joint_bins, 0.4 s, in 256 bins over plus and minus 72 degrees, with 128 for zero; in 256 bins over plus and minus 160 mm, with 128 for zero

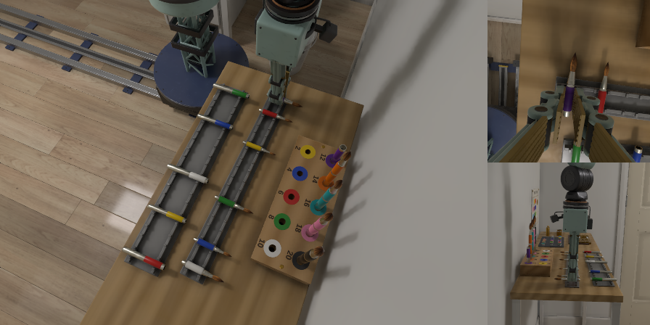R joints -50 45 120 2 15 142, 448 509 844, 0 1 -100, 100 -5 0, 12. Torso joints 164. Camera 882 595 1427, -36 -15 -92, -37 93 -1

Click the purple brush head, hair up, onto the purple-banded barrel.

135 124 132 178 126 73 10 128
